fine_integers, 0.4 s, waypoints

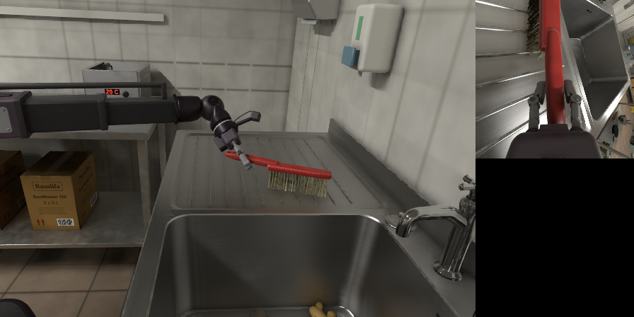R 695 -586 63, -11 -80 -59, -71 -36 61, 29. Camera 70 -1071 420, 71 58 -40, 65 -76 4
69541,-58602,6262,20256,-9114,3151,2865

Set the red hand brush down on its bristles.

69931,-58698,5507,20803,-9019,2751,3
